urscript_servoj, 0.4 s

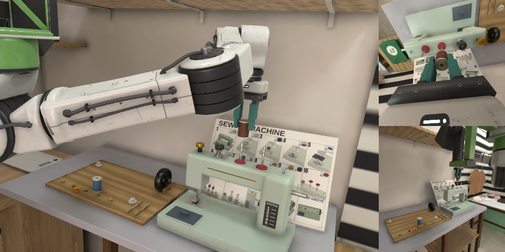R joints 59 104 -79 89 104 -101 25, 870 -201 328, 0 0 -100, -13 99 0, 30. Torso joints 419. Base. Camera 126 -556 540, 78 57 -27, 60 -79 6
servoj([1.0333, 1.8174, -1.3702, 1.5557, 1.8164, -1.7695, 0.4403])
rq_move(172)
set_torso([0.419])
set_base([0.000, 0.000, 0.0000])

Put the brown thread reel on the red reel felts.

servoj([1.0505, 1.7797, -1.4214, 1.6048, 1.7843, -1.7085, 0.4534])
rq_move(199)
